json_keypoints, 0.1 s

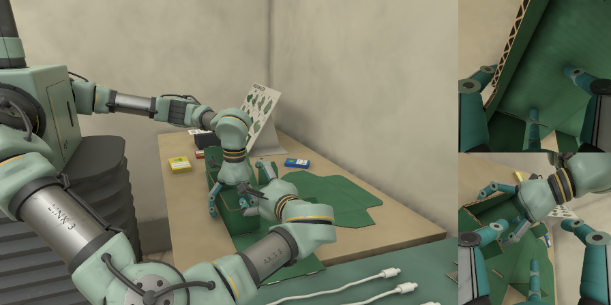R 535 -138 112, 3 98 -18, 86 7 51, 97, tips 0 -56 146, 49 28 146, -49 28 146. L 493 -58 17, 0 -1 -100, 52 86 -1, 108, tips 0 62 146, 55 -32 146, -52 -30 146. Base. Camera 287 -734 441, 26 90 -34, 96 -28 -3
{"right": {"points": [531.2, -255.5, 133.9, 485.1, -141.3, 82.4, 585.1, -133.7, 142.4], "thumb": [0.0, -56.2, 146.3], "index": [48.9, 28.0, 146.4], "middle": [-49.2, 28.3, 146.5]}, "left": {"points": [492.4, -56.6, 136.6, 525.6, -3.1, 16.1, 459.8, -112.4, 17.0], "thumb": [0.0, 61.8, 146.2], "index": [54.9, -31.6, 146.1], "middle": [-51.9, -30.4, 146.4]}, "base": [0.0, 0.0, 0.000]}

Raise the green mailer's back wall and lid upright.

{"right": {"points": [532.0, -255.3, 130.6, 485.5, -141.1, 78.8, 586.5, -133.5, 139.8], "thumb": [0.0, -59.4, 146.4], "index": [49.2, 28.5, 146.3], "middle": [-49.2, 28.4, 146.5]}, "left": {"points": [494.3, -57.1, 129.3, 526.6, -2.1, 9.4, 461.3, -111.3, 9.3], "index": [52.0, -29.8, 146.2], "middle": [-54.4, -31.4, 146.5]}, "base": [0.1, 0.0, 0.000]}
